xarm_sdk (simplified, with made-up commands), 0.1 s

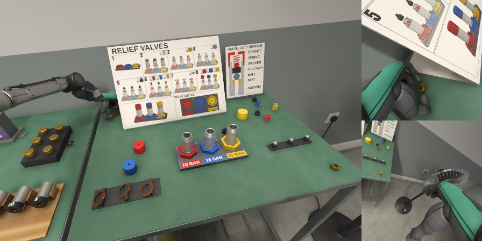R 327 -498 357, 0 1 -100, 100 1 0, 96, tips 15 -12 123, 21 106 124, 4 106 125, -13 107 122, -28 104 102. L 631 491 1, 0 0 -100, -96 27 0, 19, tips 17 -23 106, 17 -71 108, 6 -44 74, -10 -40 66, -21 -39 59. Base. Head 18 30. Camera 154 28 432, 74 26 -62, 30 -95 -5
right.set_servo_cartesian([327.3, -498.1, 357.2, -180.0, -0.5, 90.5])
right.set_gripper_position(850)
right.move_thumb(14.9, -12.0, 123.1)
right.move_index(21.1, 105.6, 124.2)
right.move_middle(3.9, 106.3, 125.3)
right.move_ring(-12.6, 106.7, 121.6)
right.move_little(-28.2, 104.4, 102.2)
left.set_servo_cartesian([630.9, 490.8, 1.1, 179.8, -0.1, -105.5])
left.set_gripper_position(168)
left.move_thumb(16.9, -23.2, 106.4)
left.move_index(17.2, -70.7, 107.8)
left.move_middle(6.2, -43.6, 74.1)
left.move_ring(-10.0, -40.3, 65.6)
left.move_little(-21.3, -39.3, 59.2)
base.move(0.0, 0.0, 0.0)
head.move(17.8, 30.0)

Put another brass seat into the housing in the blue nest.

right.set_servo_cartesian([327.2, -498.4, 357.1, -180.0, -0.5, 90.5])
left.set_servo_cartesian([631.0, 490.8, 0.6, 179.8, -0.1, -105.5])
left.set_gripper_position(123)
left.move_thumb(16.9, -28.2, 106.4)
left.move_index(17.2, -65.7, 107.8)
left.move_middle(6.2, -43.7, 73.7)
left.move_ring(-10.1, -40.5, 65.1)
left.move_little(-21.0, -39.3, 59.3)
base.move(-0.1, -0.2, 0.0)
